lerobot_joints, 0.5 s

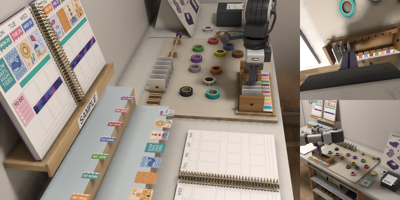R joints 46 95 -101 135 -95 78 -101, 559 119 76, 1 0 -100, 17 -98 0, 2. Torso joints 648. Camera 442 1105 647, 35 -77 -53, -93 -37 -8
{"j1.pos": 45.6, "j2.pos": 95.1, "j3.pos": -101.2, "j4.pos": 134.7, "j5.pos": -94.6, "j6.pos": 78.4, "j7.pos": -100.9, "grip.pos": 2, "t1.pos": 648.2}

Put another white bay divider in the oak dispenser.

{"j1.pos": 45.8, "j2.pos": 95.0, "j3.pos": -101.5, "j4.pos": 134.8, "j5.pos": -95.2, "j6.pos": 78.1, "j7.pos": -100.8, "grip.pos": 11, "t1.pos": 648.2}
